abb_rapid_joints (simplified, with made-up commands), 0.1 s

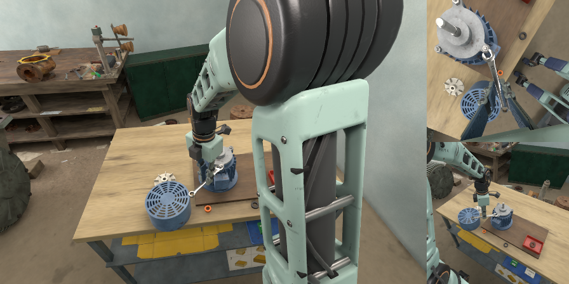R joints -19 17 -6 115 2 48 -123, 436 101 183, -1 -1 -100, -70 -71 1, 12. Torso joints 384. Base. Head -7 40. Camera 4 126 709, 76 -9 -65, -11 -99 0
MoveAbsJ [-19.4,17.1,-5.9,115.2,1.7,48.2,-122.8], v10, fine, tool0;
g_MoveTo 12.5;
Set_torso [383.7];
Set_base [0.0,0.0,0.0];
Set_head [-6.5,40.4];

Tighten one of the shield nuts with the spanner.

MoveAbsJ [-19.3,17.4,-5.9,115.4,1.8,47.7,-122.9], v20, fine, tool0;
g_MoveTo 0.4;
Set_head [-6.5,40.3];
